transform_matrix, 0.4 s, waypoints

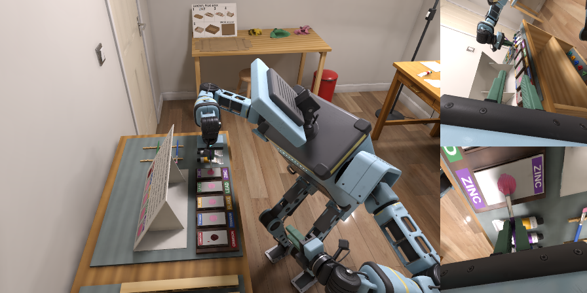R 367 -323 84, -9 -17 -98, 87 -49 1, 8. L 416 231 192, -13 -97 -21, -12 22 -97, 28. Base. Camera 888 565 972, -42 -65 -63, -83 55 -1
right matrix: 0.481 0.872 -0.087 0.367 0.856 -0.489 -0.165 -0.323 -0.187 0.005 -0.982 0.084; gripper: 0.008
left matrix: -0.984 -0.120 -0.132 0.416 0.103 0.223 -0.969 0.231 0.146 -0.967 -0.207 0.192; gripper: 0.028
base: 0.000 0.000 0.000

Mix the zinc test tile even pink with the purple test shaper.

right matrix: 0.481 0.872 -0.088 0.377 0.856 -0.489 -0.165 -0.318 -0.187 0.004 -0.982 0.084; gripper: 0.007
